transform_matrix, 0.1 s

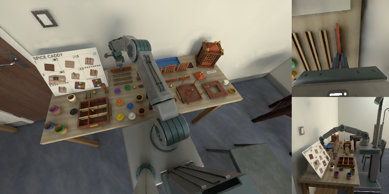R 724 144 34, 0 0 -100, 100 -6 0, 5. Base. Head -17 60. Camera -12 131 733, 48 -14 -87, -29 -96 0
matrix: 0.064 0.998 0.001 0.724 0.998 -0.064 -0.002 0.144 -0.002 0.001 -1.000 0.034; gripper: 0.005
base: 0.000 0.000 0.000
head: -0.291 1.048

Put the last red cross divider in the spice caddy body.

matrix: 0.090 0.996 0.000 0.715 0.996 -0.090 -0.003 0.143 -0.003 0.000 -1.000 0.071; gripper: 0.000
